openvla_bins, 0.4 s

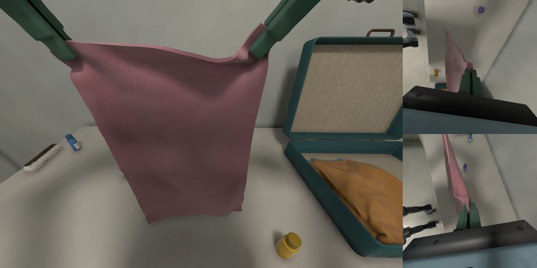R 79 -121 181, -50 45 74, 11 -82 57, 3. L -189 -119 186, 19 54 82, -4 -83 55, 3. Base. Head 0 34. Camera 522, 0 -83 -56

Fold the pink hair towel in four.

101 136 128 124 127 126 0 101 137 128 123 129 128 1 128 128 128 128 128
